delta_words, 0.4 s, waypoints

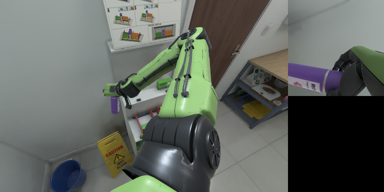R -174 508 473, -6 80 60, -99 -10 4, 44, tips 15 17 124, 23 75 125, 6 75 126, -11 43 56. Base. Head -62 48. Camera 1647, 0 74 67, 100 0 0

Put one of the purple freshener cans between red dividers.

R right 108 down 40 away 9 tipaway 2 cw 29 tipright 3 close 15t502529493i498486497m499485496r500500500 B500500500 E501500
